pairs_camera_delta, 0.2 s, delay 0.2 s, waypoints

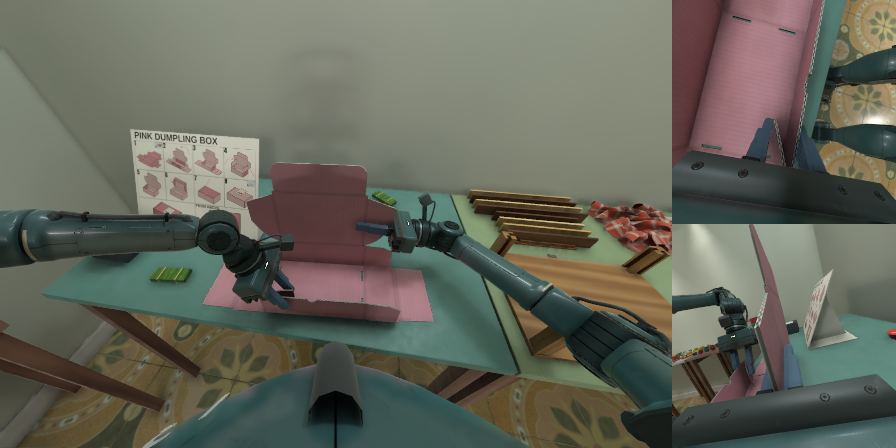R 62 2 543, -99 -13 0, 8 -61 79, 2. L -111 160 497, 41 70 58, -9 66 -74, 31. Base. Head 0 42. Camera 509, 0 -74 -67

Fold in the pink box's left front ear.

R: position x=-1 y=+2 z=+2 rotation rx=-0.1 ry=+0.0 rz=+0.0 grip=-2 | L: position x=+10 y=-27 z=-5 rotation rx=+0.0 ry=+0.2 rz=-0.2 grip=+16 | base forward=+0 left=+0 turn_left=+0.0 | head pan=-0.2 tilt=+0.0
